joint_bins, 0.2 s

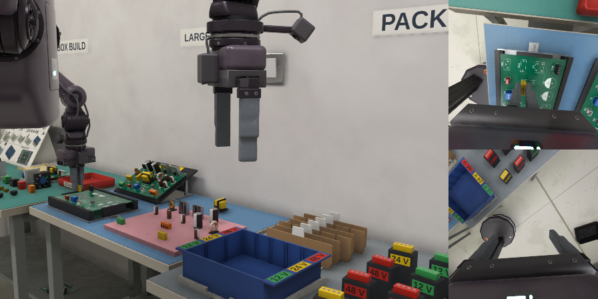R joints -4 126 0 113 -70 31 120, 388 -423 322, 0 0 -100, 0 -100 0, 110. L joints 67 122 -113 112 -45 -3 19, 134 540 58, 0 0 -100, 84 54 0, 9. Torso joints 806. Base. Camera 230 -999 409, 24 96 -16, 97 -24 0

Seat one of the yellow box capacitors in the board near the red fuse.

127 128 128 128 129 127 128 255 133 130 116 112 137 136 112 14 129 128 128 128
